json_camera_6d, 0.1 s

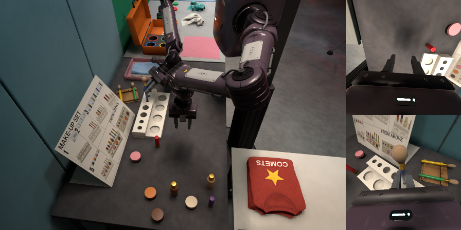R -138 -131 1253, -67 73 15, -54 -61 58, 12. L 43 46 1037, 3 67 74, -99 -7 10, 44. Base. Camera 963, -3 -67 -74
{"right": {"position": [-0.138, -0.131, 1.253], "rotation": [-0.513, -0.306, -0.802, -0.538, -0.613, 0.578], "gripper": 0.012}, "left": {"position": [0.043, 0.046, 1.037], "rotation": [-0.122, 0.737, -0.665, -0.992, -0.073, 0.102], "gripper": 0.044}, "base": [0.000, 0.000, 0.000]}

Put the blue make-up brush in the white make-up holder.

{"right": {"position": [-0.138, -0.131, 1.253], "rotation": [-0.509, -0.309, -0.803, -0.538, -0.614, 0.577], "gripper": 0.009}, "left": {"position": [0.043, 0.046, 1.038], "rotation": [-0.123, 0.737, -0.665, -0.992, -0.073, 0.102], "gripper": 0.044}, "base": [0.000, 0.000, 0.000]}
